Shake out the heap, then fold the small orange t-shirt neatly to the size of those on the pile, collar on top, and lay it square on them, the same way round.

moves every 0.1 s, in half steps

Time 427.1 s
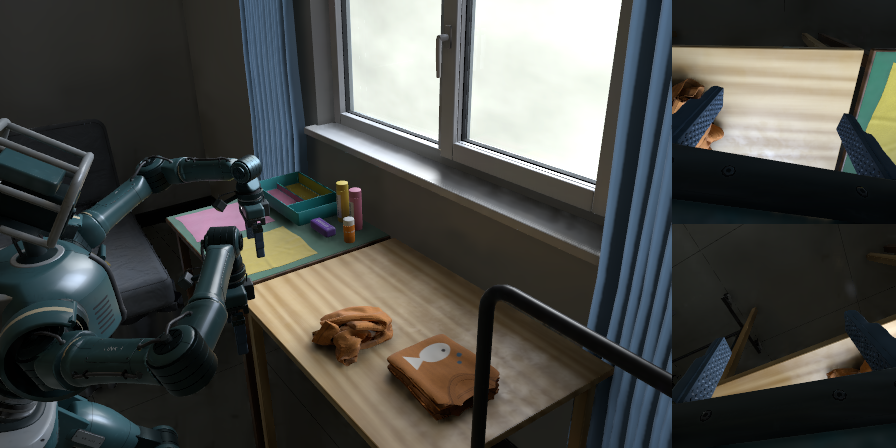C525 R435685513499600500468500595110e430642439 L434682611500600500468500595110e367639641

hold
B503500501
B512499505
B524498510
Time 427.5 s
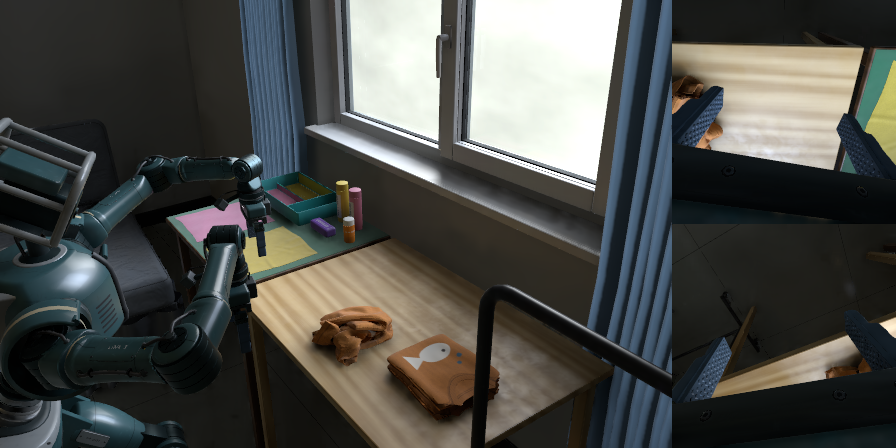C525 R438685514500600500467500594110e432642440 L436682613500600500467500594110e368639642

B537498514
B547497518
B556497522
B561496524
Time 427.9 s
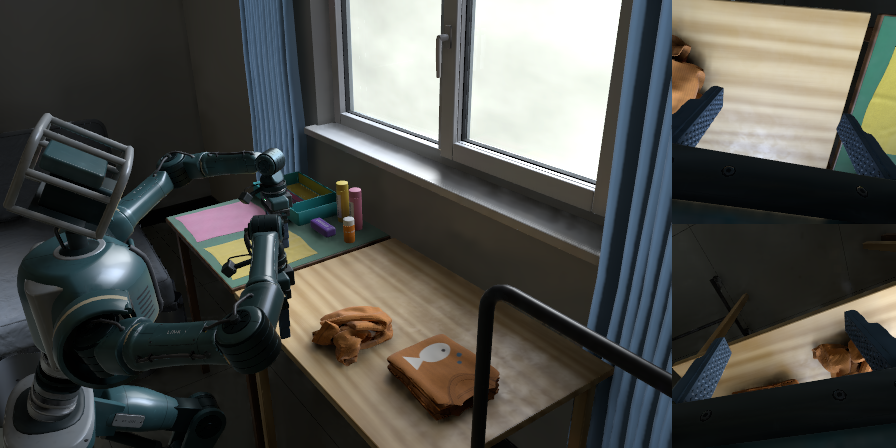C525 R458685526500600500462500592110e454642450 L451682624500600500462500592110e380639648

B566496526
B566497526
B565497526
B562497524
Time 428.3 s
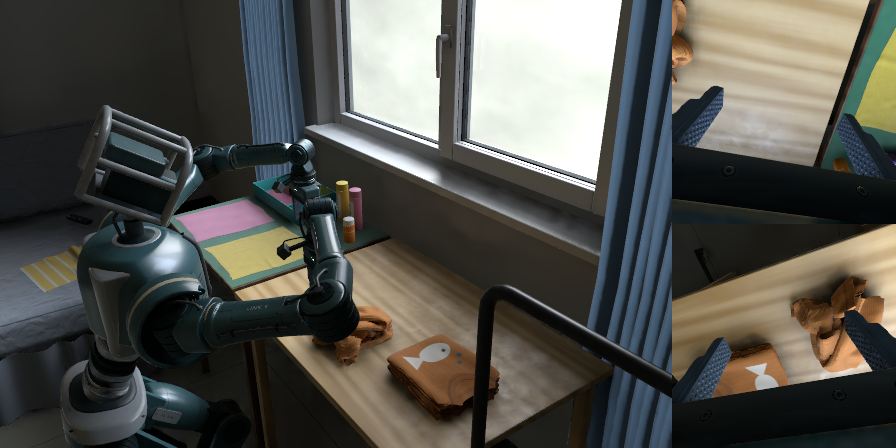C525 R484685544500600500455500589110e486642468 L470682641500600500455500589110e397639660

B556497522
B548497519
B538497516
B528498512
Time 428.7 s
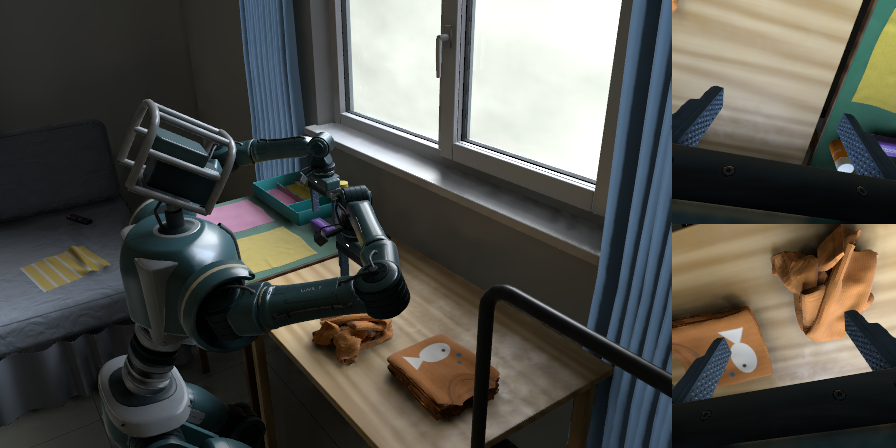C525 R502685557499600499450500587110e509642482 L482682653500600500450500587110e409639669

B516499506
hold
hold
hold
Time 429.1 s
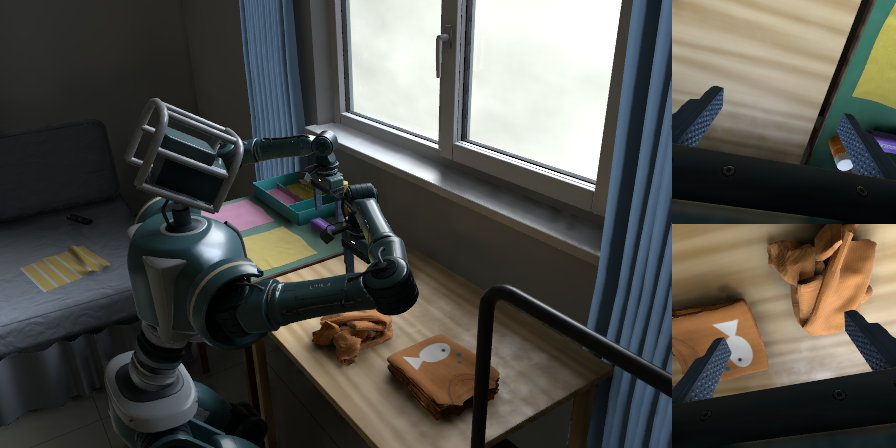C525 R503685558500600500450500586110e513642485 L483682655500600500450500586110e412639671

hold
hold
hold
L498506482500500500460
L496514463
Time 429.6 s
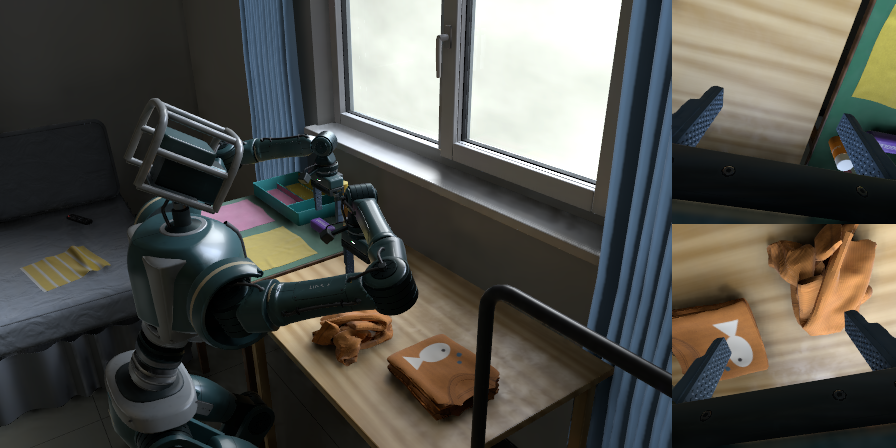C525 R503685559500600500450500586110e513642485 L483682654500600500450500586108e412639671

L494524439
L493528423
L492532414
L491534412
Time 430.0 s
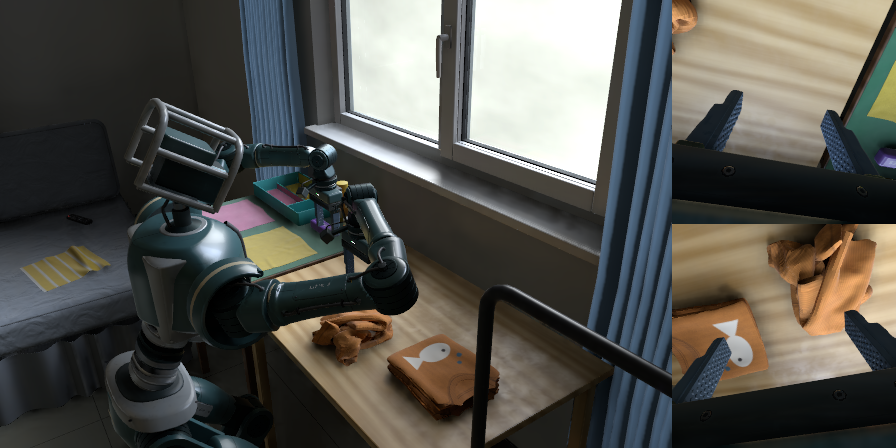C525 R504685559500600500450500586110e513642485 L482688639500600500450500586072e415640670

L491534412e529498485
L491534412e532496482
L491532412e537500479
L491534412e540504476
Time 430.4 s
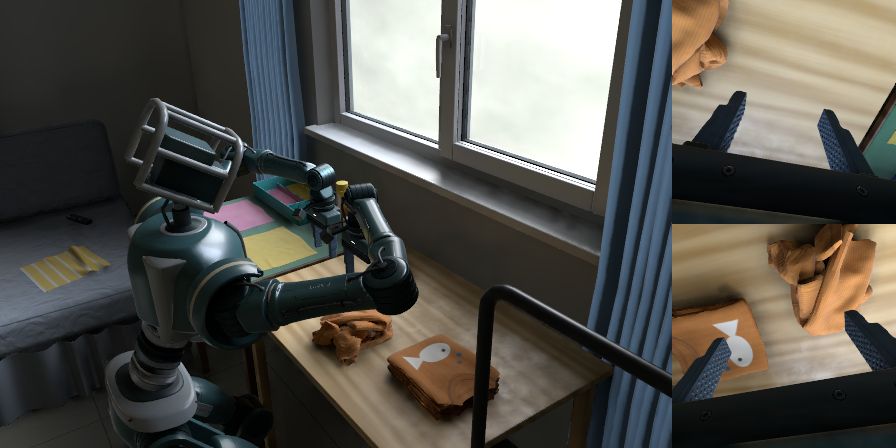C525 R504685559500600500450500586110e513642485 L480695620500600501450499586070e422640666

L493534413e544504471
L491534412e545502467
L490532414
L491530418498500499500
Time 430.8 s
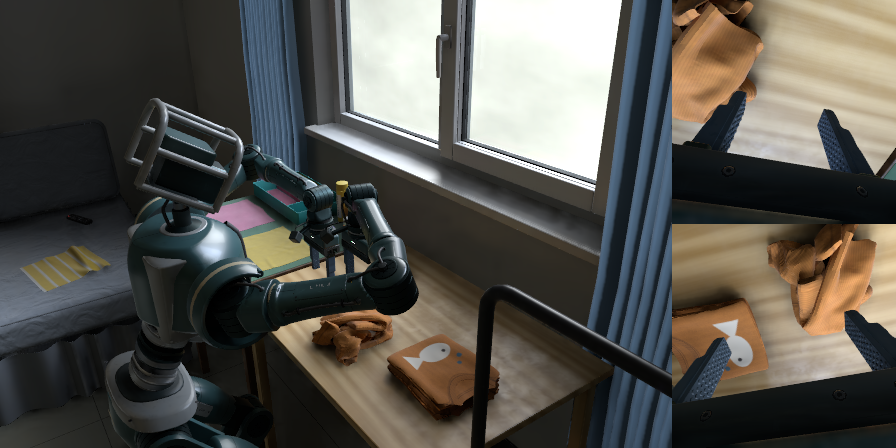C525 R504685559500600500450500586110e513642485 L479702602500600501449499586070e431640659

L494524432
L496518450
L499510474
hold
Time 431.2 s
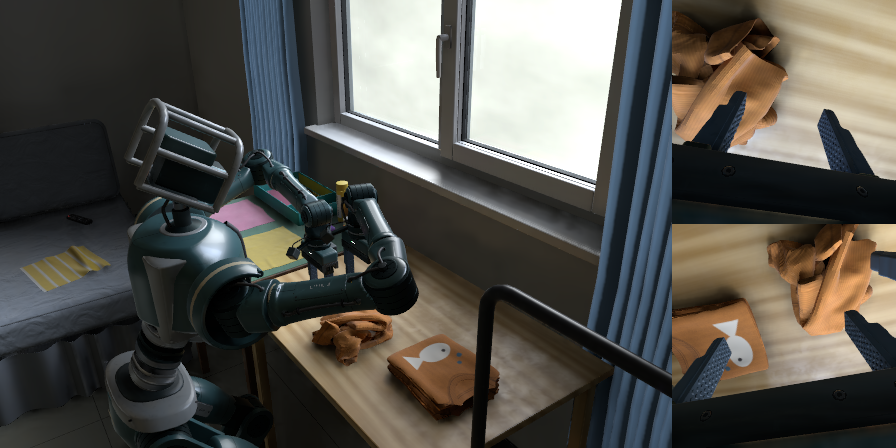C525 R504685559500600500450500586110e513642485 L478706591500600500449500586070e438642653

hold
hold
L503504499500508500500
L505512498500516500500
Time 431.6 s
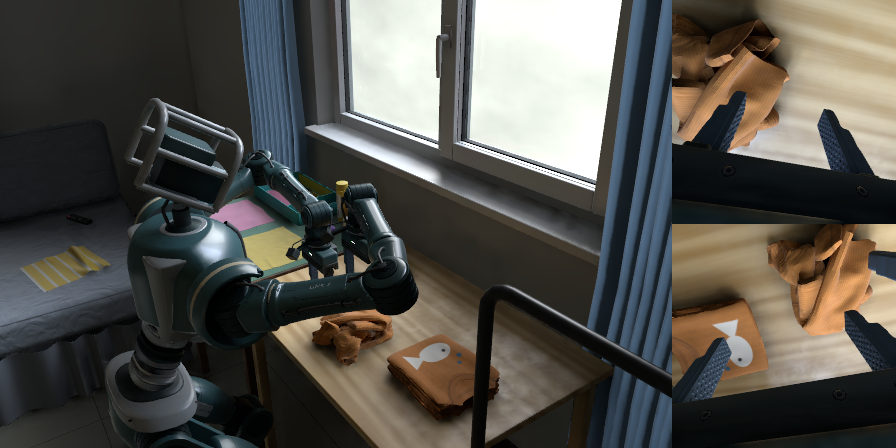C525 R504685559500600500450500586110e513642485 L478707591500600500453500588070e438642653

L508522496500524500500
L508530494500530500500
L508536494500534500500
L506540496500534500500
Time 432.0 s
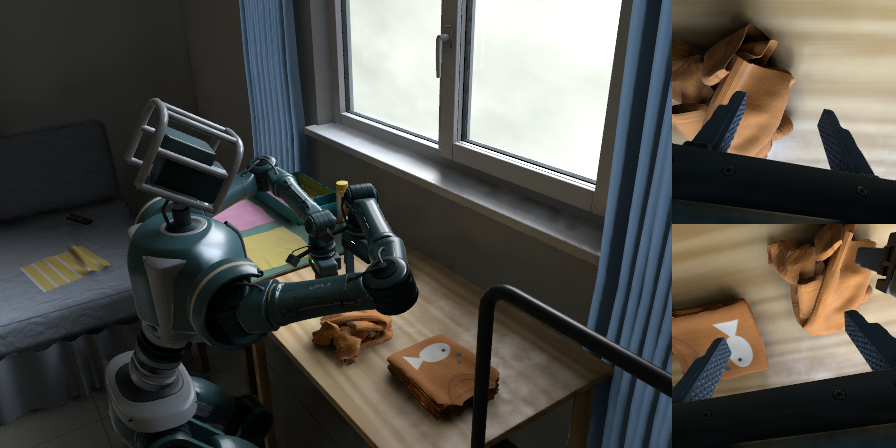C525 R504685559500600500450500586110e513642485 L480714590500600500473500596070e440646652

L503544499500528500500
L502548501500524500500
L500556500498516499500e504524499
L500562500498508499500
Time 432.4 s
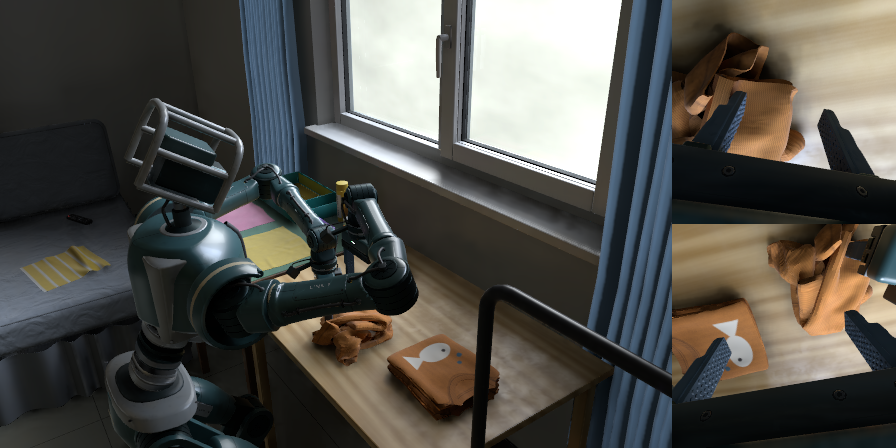C525 R504685559500600500450500586110e513642485 L480725590500600499488501599070e442652652

L501556498500504500500
L501544498
L498524499
hold
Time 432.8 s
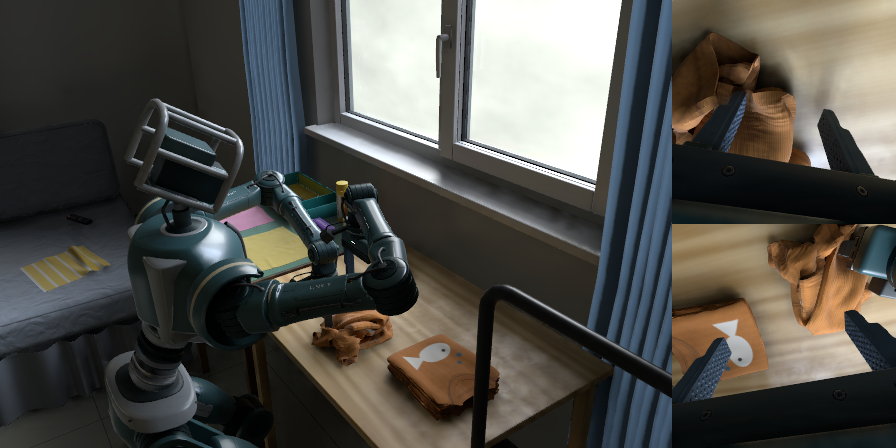C525 R504685559500600500450500586110e513642485 L480732590500600500489500599070e443657651

L500502500
hold
L500502500500500500460
L500500500500500500460
L500500500500500500460
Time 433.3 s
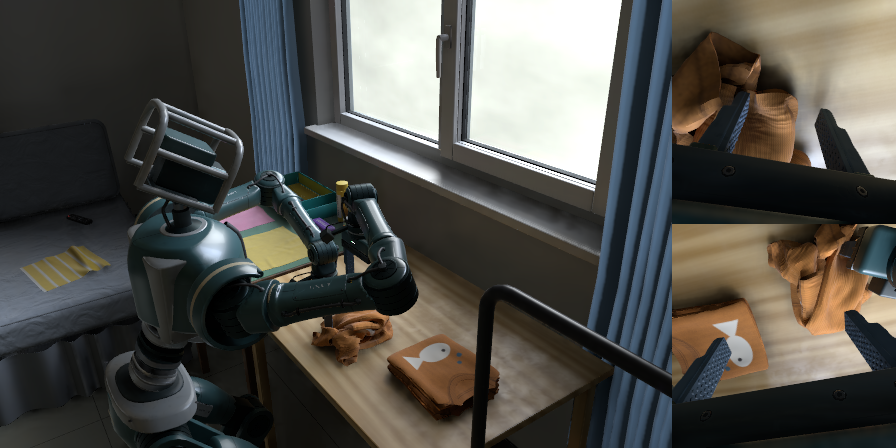C525 R504685559500600500450500586110e513642485 L480732590500600499489501599060e443657651

L500500500500500500460
L499500502500500500460
L499500502500500500460
L500500500500500500490
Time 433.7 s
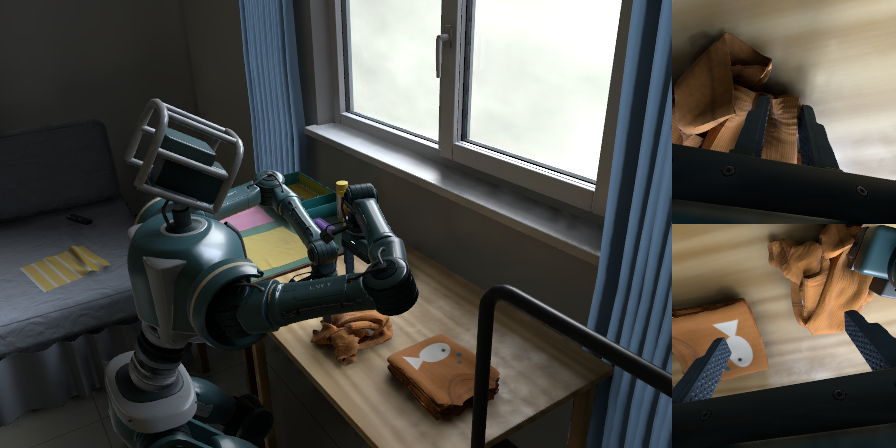C525 R504685559500600500450500586110e513642485 L480732590500600499489501599024e443657651

L500500500500500500490
L500500500500500500490
L500500500500500500490
L500500500502500501494
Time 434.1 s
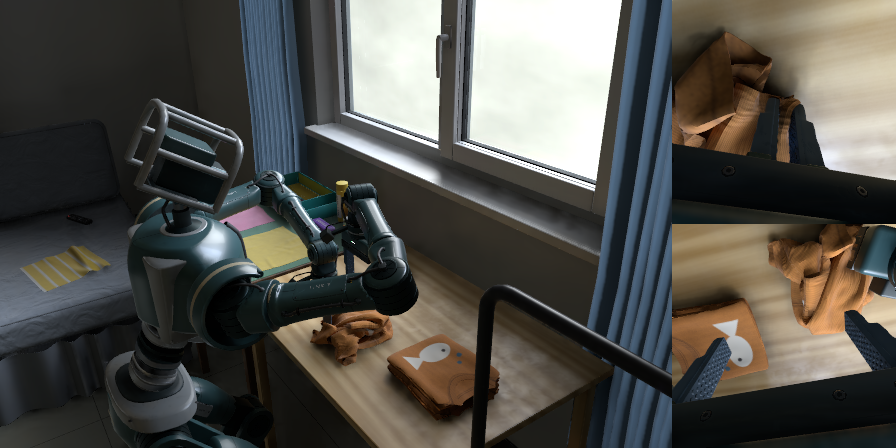C525 R504685559500600500450500586110e513642485 L480732590500600499489501599012e443657651

L500502500502500501494
hold
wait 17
R500498500 L500500500
R500492500e500490500 L500492500e499490502
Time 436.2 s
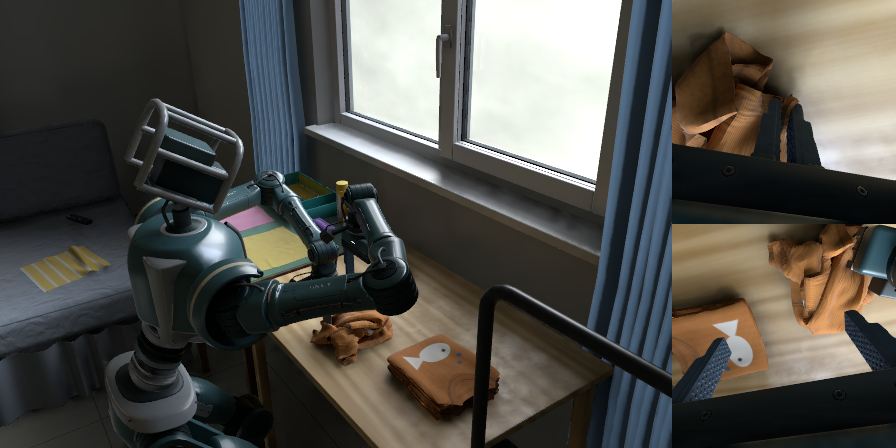C525 R504685559500600500450500586110e513642485 L480732590500600500489500599007e443657651

R500480500e500478500 L500482500e499478502
R500470500e500468500 L500472500e499468502
R500462500e500462500 L500462500e499462502
R500454500e500456500 L500452500e499456502
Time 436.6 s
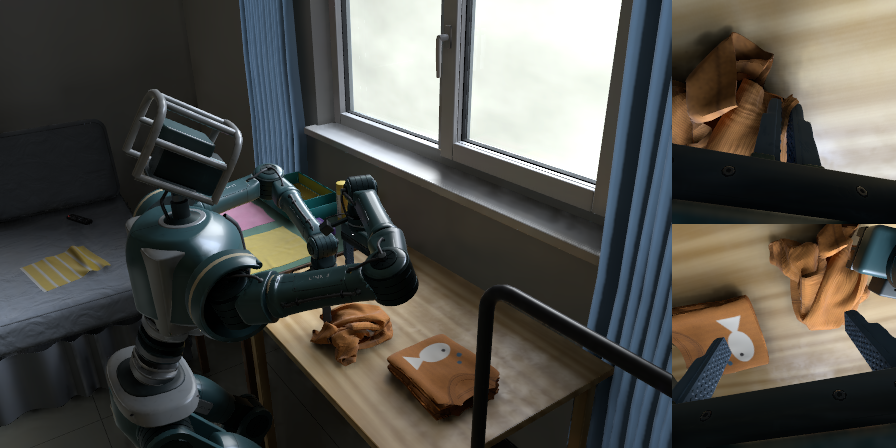C525 R504679559500600500450500586110e513636485 L480726590500600500489500599007e443651651

R500446500e499452502 L500446500e497450501
R500448500e499454502 L500448500e497452501
R500454500e500458500 L500454500e499456502
R500458500e500458500 L500458500e499458502
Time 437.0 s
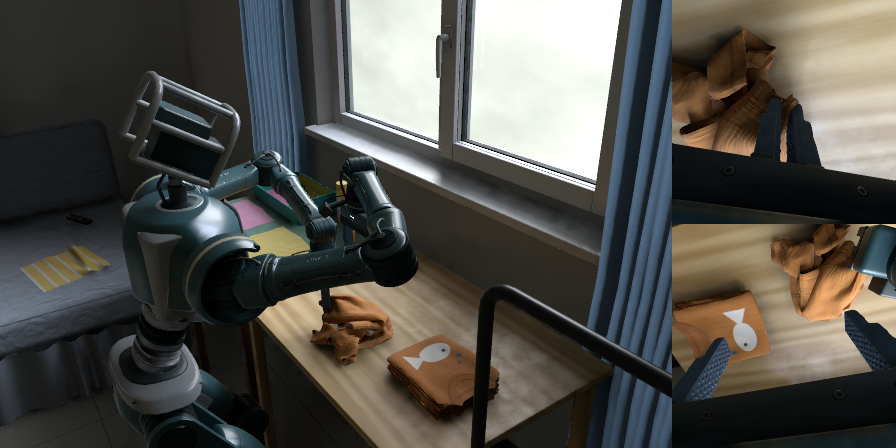C525 R504668559500600500450500586110e513626485 L480716590500600500489500599007e443641651

R500462500e500458500 L500460500e500460500
R500460500e500458500 L500460500e500458500
R500458500e500458500 L500458500e500456500
R500458500e500458500 L501458498e500458500
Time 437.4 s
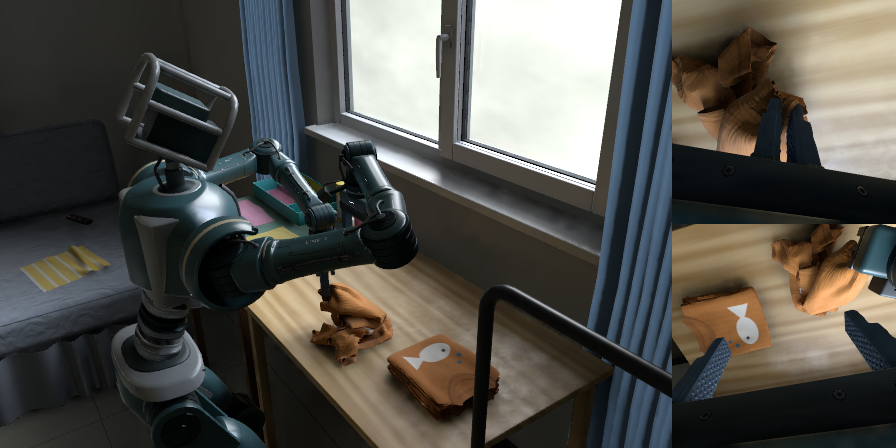C525 R504660559500600500450500586110e513617485 L480707590500600500489500599007e443632651

R500460500e500460500 L501460498e500460500
R500462500e500462500 L500462500e499462502
R500462500e500462500 L502462501e499460502
R500462500e500460500 L500462500e499460502
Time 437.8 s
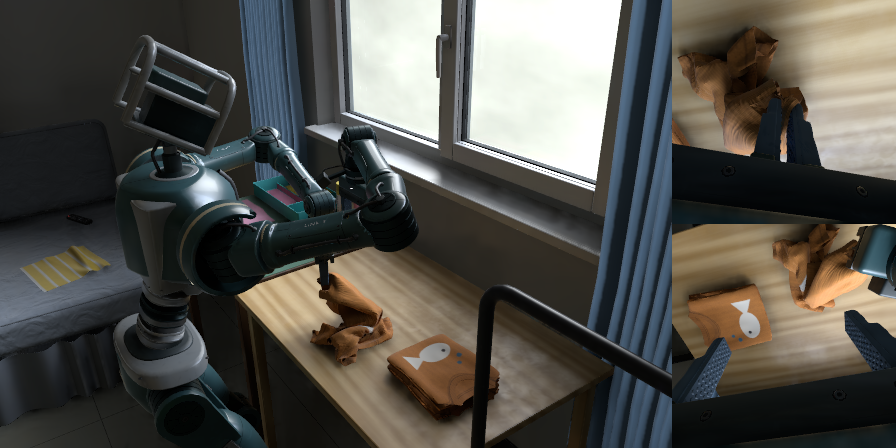C525 R504651559500600500450500586110e513609485 L480699590500600500489500599007e443624651

R500460500e500458500 L500458500e499458502
R500458500e500458500 L500458500e499458502
R500458500e500458500 L500458500e499458502
R500458500e500458500 L500460500e499458502
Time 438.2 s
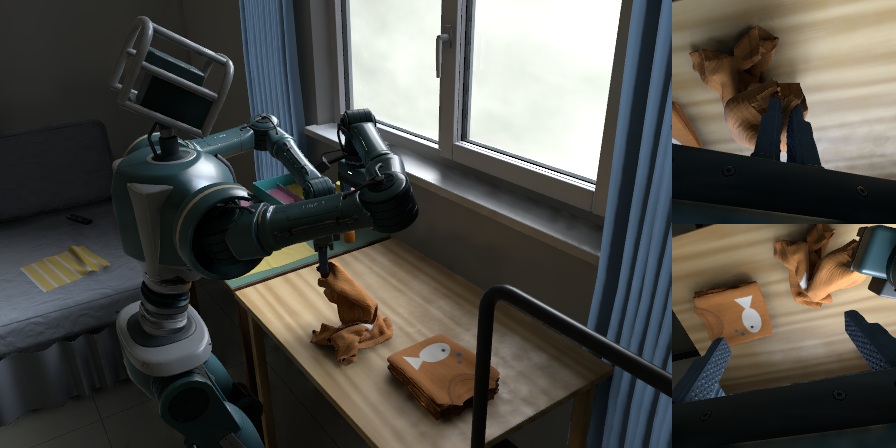C525 R504642559500600500450500586110e513600485 L480690590500600500489500599007e443615651

R500458500e500458500 L500458500e499458502
R500460500e500460500 L500458500e499458502
R500460500e500460500 L500458500e499458502
R500460500e500460500 L500460500e499458502
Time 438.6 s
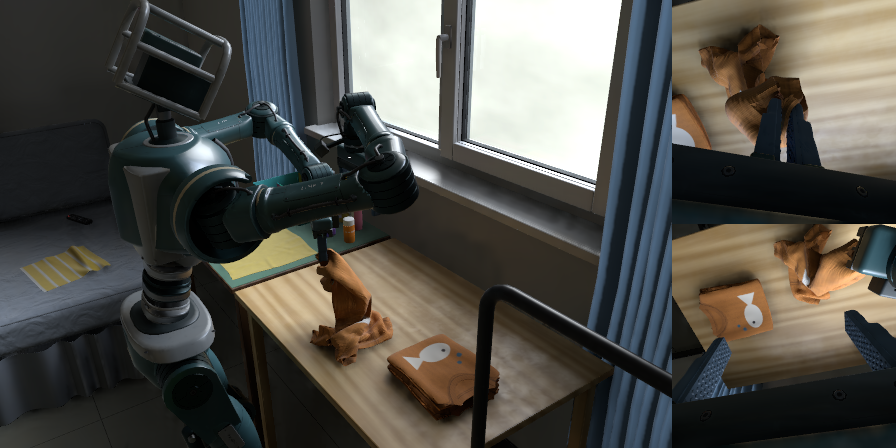C525 R504634559500600500450500586110e513591485 L480681590500600500489500599007e443606651

R500462500e500460500 L500462500e499460502
R500468500e501462498 L500468500e500464500
R500476500e501470498 L500476500e500470500
R500488500e501482498 L500488500
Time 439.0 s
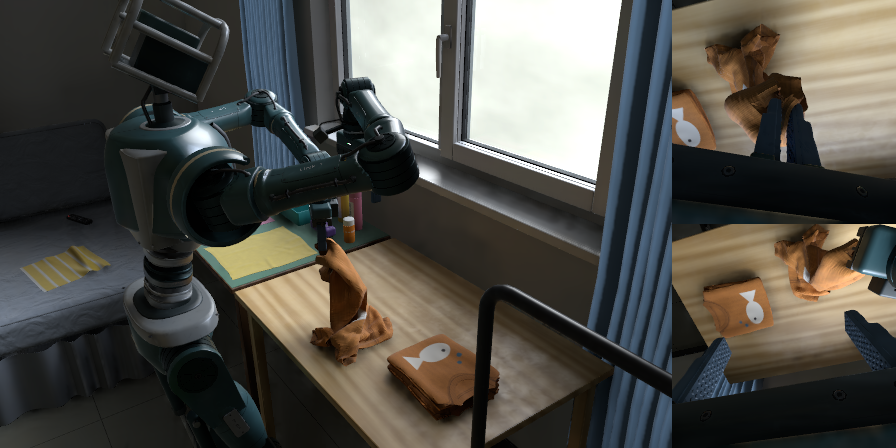C525 R504627559500600500450500586110e513584485 L480674590500600500489500599007e443599651

R500496500e500494500
hold
L500498500
hold
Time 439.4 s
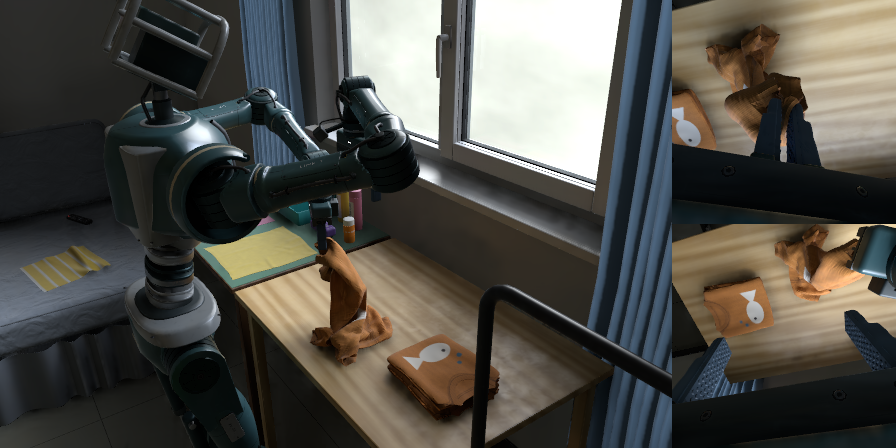C525 R504627559500600500450500586110e513583485 L480674590500600500489500599007e443598651

hold
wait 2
R499500497501504503500 L502492501499500497500
R498502495504508508500 L503486503
R498504493505512510500 L502480505
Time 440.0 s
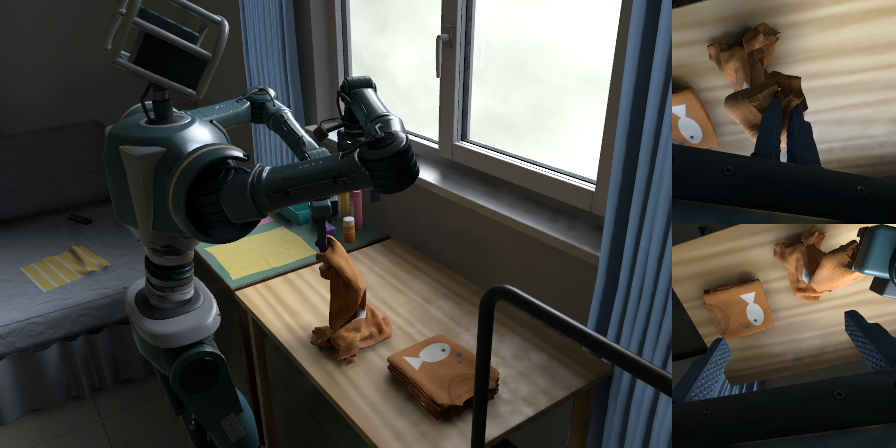C525 R503627558497600501452498588110e513584484 L480672590501600499489501599007e442597651

R498504493506514513500 L502476505498502499500
R499504491507516515500 L504470508
R498504489509518518500 L506466508497500497500
R498504489510522520500 L506462508
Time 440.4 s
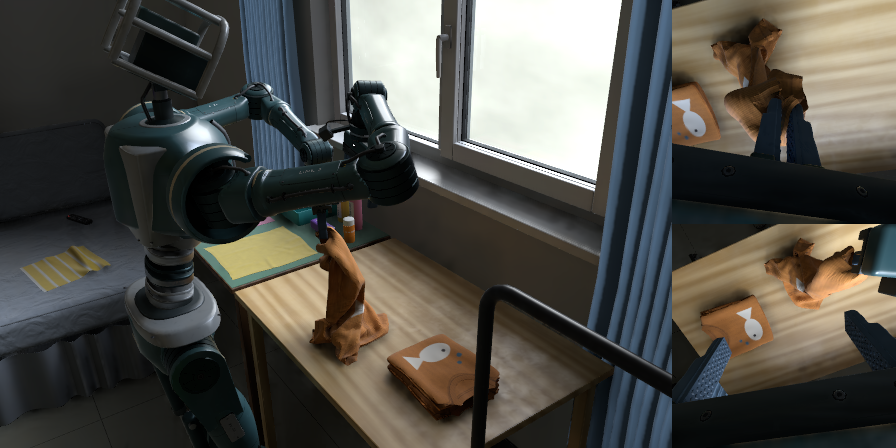C525 R503628556487599507463489592110e512587479 L481666592502600498489502599007e440595653

R496504488511524523500 L507458511497500497500
R496506486511526523500 L507454511497500497500
R496506486511526523500 L507454511497500497500
R496506486513526524500 L507452511497500497500
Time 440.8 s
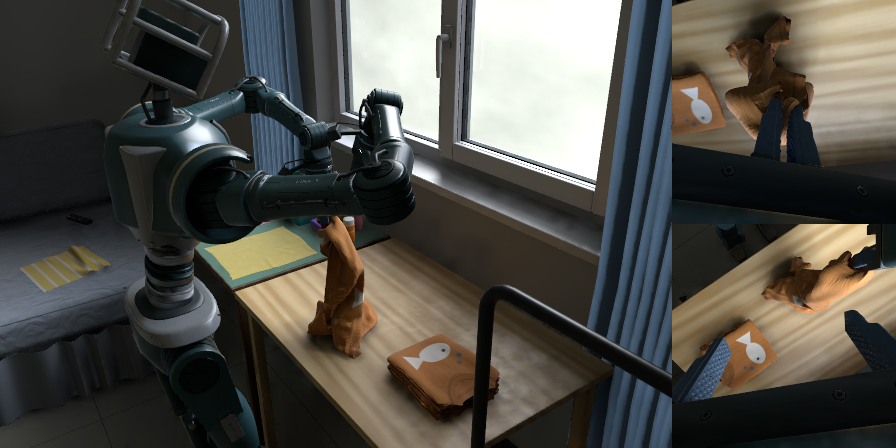C525 R502629554473595518484477596110e509591470 L482657594504600496489505599007e437591656

R498506487512526526500 L506454513497500497500
R498504487512528526500 L506454513498500495500e484474509
R498504487511528523500 L507454511497500497500
R498504487511526523500 L507454511497500497500
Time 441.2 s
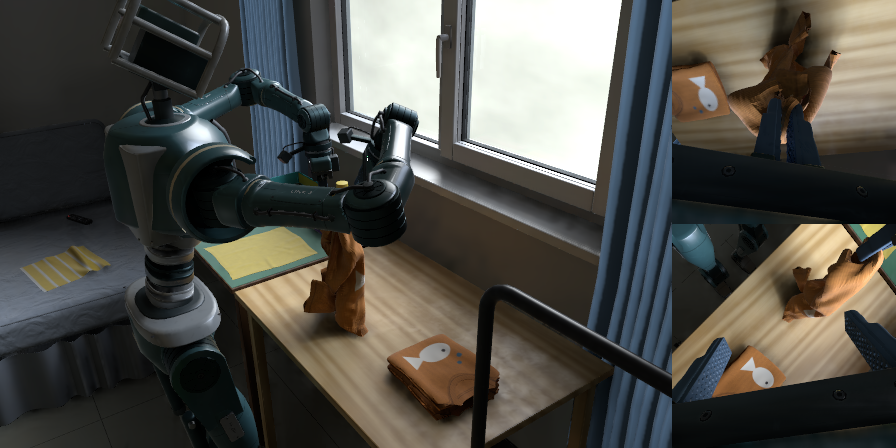C525 R502630551462586533508468594110e505596461 L484647596507600494490507599007e434586658

R500504487513526524500 L507454511497500497500
R500504487512526526500 L508452513497500497500
R500504487512526526500 L509454512497500497500
R500504487513526524500 L507454511497500497500
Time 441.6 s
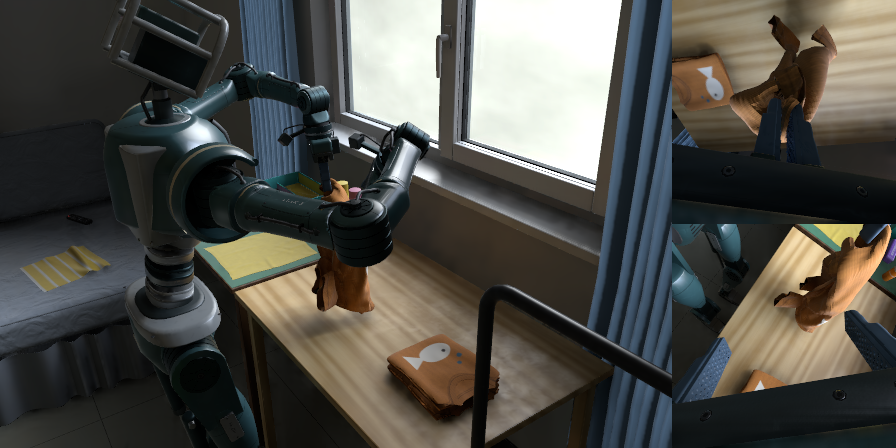C525 R502631548455575548532463587110e499599453 L485638599509599491490510599007e431583660

R501504485511526523500 L507454511497500497500
R501502485510526525500 L508452513498500495500
R503504486512526526500 L507454511498500495500e487478502
R503504486513528524500 L507454511497500497500
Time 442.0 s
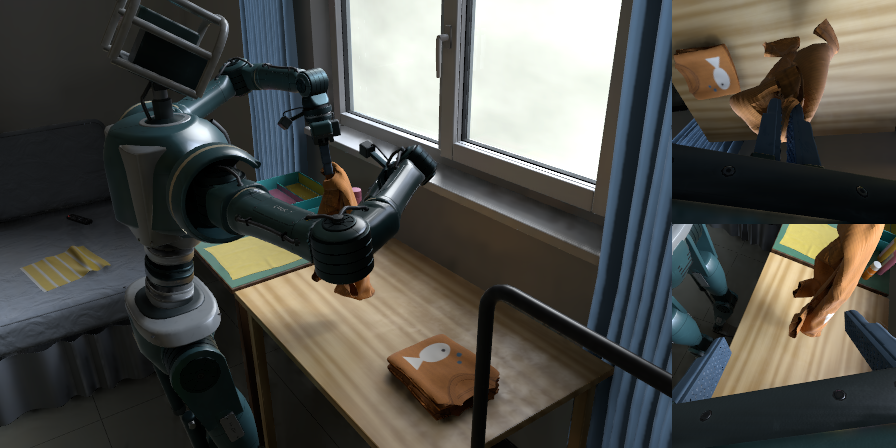C525 R502631545454562563555464576110e491602445 L487628601512599489490512599007e428579661

R503504486511526523500 L507454511497500497500
R503502486510526525500 L506454513497500497500
R505502487512526526500 L507454511497500497500
R505504487513528524500 L509454512497500497500
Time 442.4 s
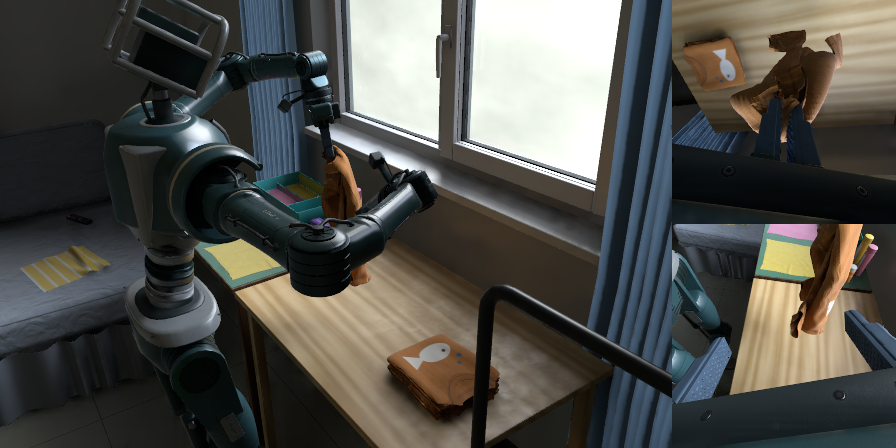C525 R503632542458548577574470560110e483602439 L488618604514598487490514598007e426576661

R505504487511526523500 L507452511497500497500
R505502485511526523500 L506454513498500495500
R505502485513526524500 L507454511498500495500
R505504485513526524500 L507456511497500497500e493480495
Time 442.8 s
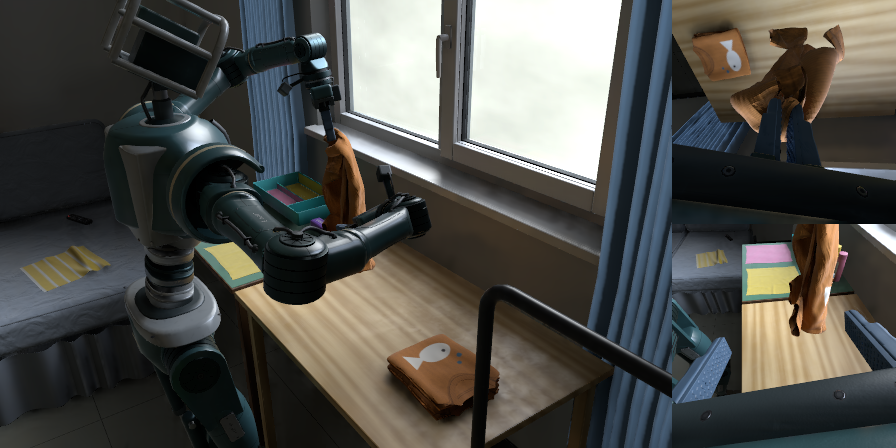C525 R504633540467535588589479542110e475602434 L489608606517597485491517598007e425574661

R505504485511524523500e464502481 L507456511497500497500
R505502487510522520500e467502484 L507460511497500497500
R504502489509520518500e472500488 L506464508
R503502491507518515500e478500490 L506468506499500497500
